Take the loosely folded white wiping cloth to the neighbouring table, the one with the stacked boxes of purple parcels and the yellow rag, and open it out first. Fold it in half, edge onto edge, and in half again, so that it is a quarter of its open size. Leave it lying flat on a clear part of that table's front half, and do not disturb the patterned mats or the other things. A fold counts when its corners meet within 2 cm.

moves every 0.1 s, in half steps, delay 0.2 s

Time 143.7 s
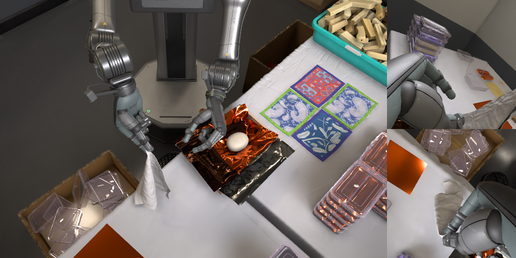C556 R469696363558549435457586527000t515547649i520560649m507554574r488551567l474550560e429693457 L501724383429541444438499578016t518468648i518421649m507448589r488452579l475454571e538762495

hold
hold
hold
hold
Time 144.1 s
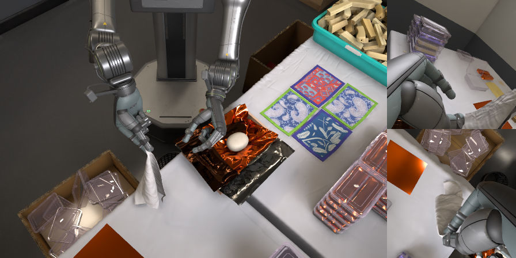C556 R469696363558549435457586527000t515547649i520560649m507554574r488551567l474550560e429693457 L501724383429541444438499578016t518468648i518421649m507448589r488452579l475454571e538762495

hold
hold
hold
R501496504500498500500
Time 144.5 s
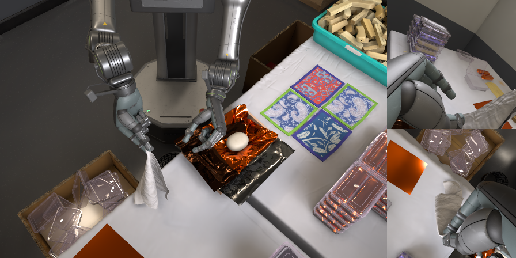C556 R469696363558549435457586527000t515547649i520560649m507554574r488551567l474550560e429693457 L501724383429541444438499578016t518468648i518421649m507448589r488452579l475454571e538762495

R501484504491490505500 L502498506
R504468505480480511500 L504498507496502501500
R504458507473474515500 L510498509497502503500
R505456509470472518500 L511496509495502504500
